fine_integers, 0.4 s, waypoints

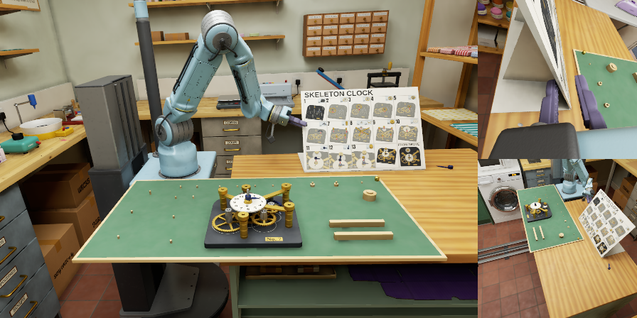R 535 -2 151, 91 -21 -36, 0 -86 50, 22. Base. Camera 364 -1121 482, -6 92 -38, 100 4 -5
53517,-151,15106,22447,3857,14419,2178,0,0,0

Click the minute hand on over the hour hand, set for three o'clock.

55812,-2946,11004,22477,3814,14499,2177,-1,-2,0
